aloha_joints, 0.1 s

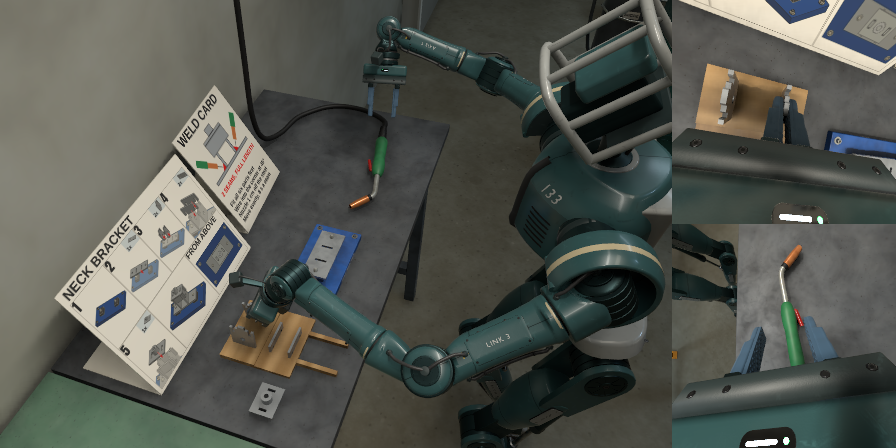R joints 49 65 -25 71 -79 109 -85, 450 -447 171, 1 56 -83, 100 -1 1, 50. L joints 62 22 -56 65 -127 65 23, 679 134 61, 49 -24 -84, -21 -97 15, 5. Torso joints 409. Base. Camera 386 867 1117, 10 -68 -72, -99 -12 -2
[1.087, 0.386, -0.977, 1.126, -2.213, 1.127, 0.407, 0.04, 0.848, 1.141, -0.436, 1.244, -1.374, 1.896, -1.491, 0.45, 0.409, 0.000, 0.000, 0.000]

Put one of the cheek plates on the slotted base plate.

[1.110, 0.392, -0.978, 1.170, -2.218, 1.175, 0.440, 0.00, 0.848, 1.141, -0.436, 1.243, -1.374, 1.896, -1.492, 0.45, 0.409, 0.000, 0.000, 0.000]
